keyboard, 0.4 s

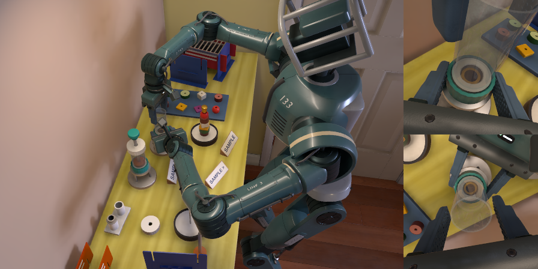R -147 913 916, 0 100 -1, -46 -1 -89, 57. L -145 997 913, -37 45 81, 91 1 41, 57. Base. Camera 1075, 0 74 67, 100 0 0

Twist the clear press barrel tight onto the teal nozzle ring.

R> q47 L> x6
